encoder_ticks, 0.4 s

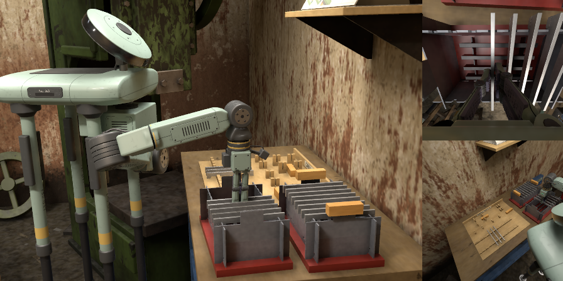R joints 92 108 -70 113 -65 101 6, 574 -212 135, 0 0 -100, 36 -93 0, 9. Torso joints 610. Base. Camera 775 -1408 630, -22 94 -26, 98 22 -3
3095,3272,1255,3333,1306,3197,2111,9,610,0,0,2048

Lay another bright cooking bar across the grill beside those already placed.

3094,3279,1266,3324,1315,3205,2109,20,610,0,0,2048
